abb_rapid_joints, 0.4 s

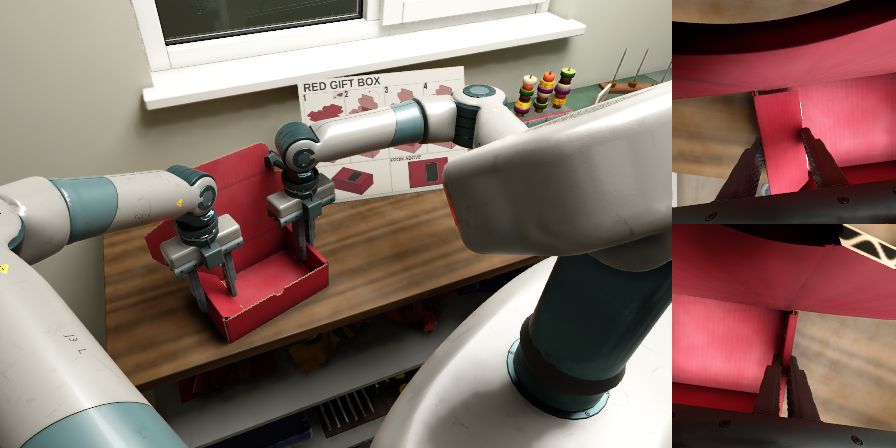R joints 85 40 -90 106 85 -88 72, 588 -200 46, 0 0 -100, -10 -99 0, 8. L joints 106 10 -121 91 -72 62 -114, 612 4 46, 0 0 -100, -10 -100 1, 50. Torso joints 616. Base. Camera 35 236 751, 54 -51 -67, -69 -72 0
T_ROB_R: MoveAbsJ [84.9,40.3,-89.6,106.1,85.2,-88.3,71.6], vmax, fine, tool0;
T_ROB_R: g_MoveTo 8.4;
T_ROB_L: MoveAbsJ [106.0,9.8,-121.1,90.5,-72.4,62.3,-113.6], vmax, fine, tool0;
T_ROB_L: g_MoveTo 50.0;
Set_torso [616.5];
Set_base [0.0,0.0,0.0];

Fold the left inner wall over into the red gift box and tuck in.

T_ROB_R: MoveAbsJ [84.8,40.3,-89.7,106.0,85.2,-88.2,71.0], vmax, fine, tool0;
T_ROB_R: g_MoveTo 30.4;
T_ROB_L: MoveAbsJ [106.1,8.9,-121.8,90.2,-72.8,63.1,-112.9], vmax, fine, tool0;
T_ROB_L: g_MoveTo 40.0;
